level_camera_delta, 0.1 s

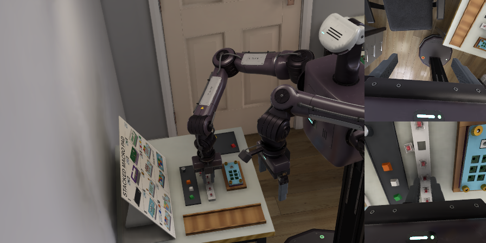R -35 1495 1393, 0 100 0, 99 0 12, 20. L 154 1090 991, 0 100 0, -33 0 94, 110. Base. Camera 1532, -6 65 76, 100 9 0

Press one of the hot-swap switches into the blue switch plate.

R500505500500500500500 L500500500500500500500 B500500500
